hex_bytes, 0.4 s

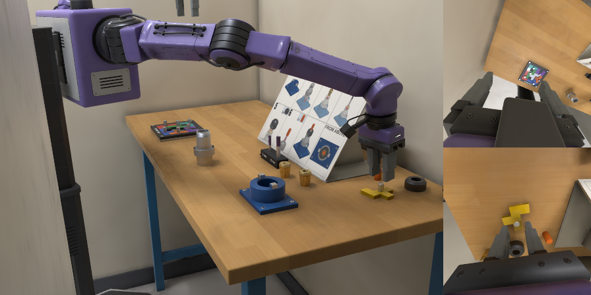R 363 415 1003, 11 99 7, -49 -1 87, 32. L -133 61 1816, 0 100 0, 58 0 -81, 94. Base. Camera 1333, -1 32 95, 100 4 0

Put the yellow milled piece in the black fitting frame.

8057FF843800800800A8F800800800800800800000800800800
